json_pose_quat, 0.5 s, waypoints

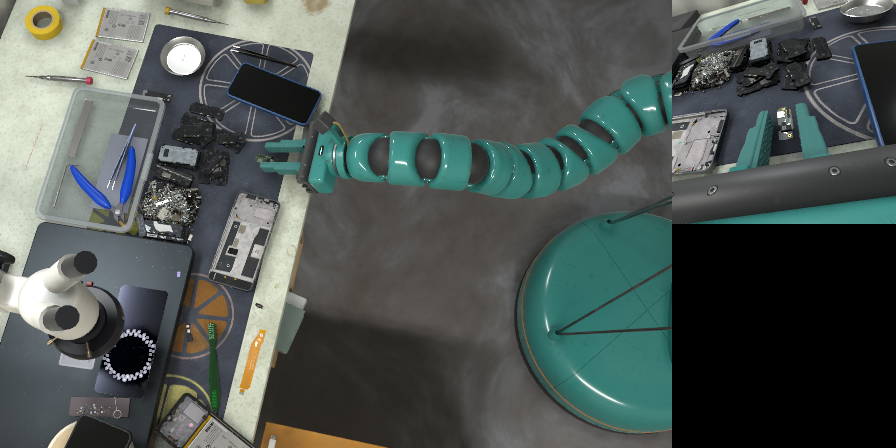R 871 39 766, 92 0 -40, 0 -100 0, 26. Camera 670 532 1913, 6 -33 -94, -98 -20 1
{"arm": {"position": [0.871, 0.039, 0.766], "rotation": [0.001, -0.836, -0.002, -0.549], "gripper": 0.026}}

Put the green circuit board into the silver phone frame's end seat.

{"arm": {"position": [0.873, 0.039, 0.764], "rotation": [0.001, -0.839, -0.003, -0.544], "gripper": 0.011}}
